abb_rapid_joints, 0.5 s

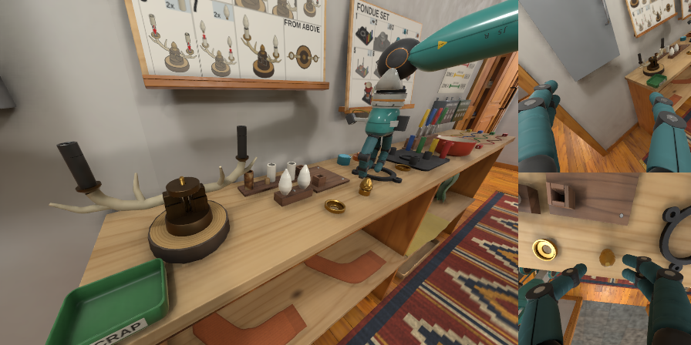R joints 48 91 -50 96 -87 77 -83, 404 -488 895, -1 0 -100, 19 -98 0, 50, tips 0 -35 145, 12 33 146, -12 33 146. L joints -4 31 99 133 -58 104 -131, 169 443 1155, 88 -43 -20, -47 -78 -41, 126, tips 0 75 145, 12 -74 147, -12 -74 147. Torso joints 482. Base. Head -29 25. Camera 188 -45 1071, 79 -45 -42, -49 -87 0
T_ROB_R: MoveAbsJ [47.7,91.0,-50.4,95.8,-86.8,76.6,-83.4], vmax, fine, tool0;
T_ROB_R: g_MoveTo 50.5;
T_ROB_R: Set_thumb [0.0,-34.5,145.1];
T_ROB_R: Set_index [11.5,32.9,146.2];
T_ROB_R: Set_middle [-11.5,33.2,146.4];
T_ROB_L: MoveAbsJ [-3.7,31.4,98.7,132.6,-58.1,103.7,-131.1], vmax, fine, tool0;
T_ROB_L: g_MoveTo 126.1;
T_ROB_L: Set_thumb [0.0,75.1,145.5];
T_ROB_L: Set_index [11.5,-74.1,146.5];
T_ROB_L: Set_middle [-11.5,-74.1,146.5];
Set_torso [482.0];
Set_base [0.0,0.0,0.0];
Set_head [-29.4,24.7];

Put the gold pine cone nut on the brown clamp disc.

T_ROB_R: MoveAbsJ [45.9,91.7,-50.6,96.0,-86.9,74.3,-83.1], vmax, fine, tool0;
T_ROB_R: g_MoveTo 43.1;
T_ROB_R: Set_thumb [0.0,-30.5,145.2];
T_ROB_R: Set_index [11.5,28.9,146.2];
T_ROB_R: Set_middle [-11.5,28.7,146.4];
Set_base [0.0,-0.2,0.0];
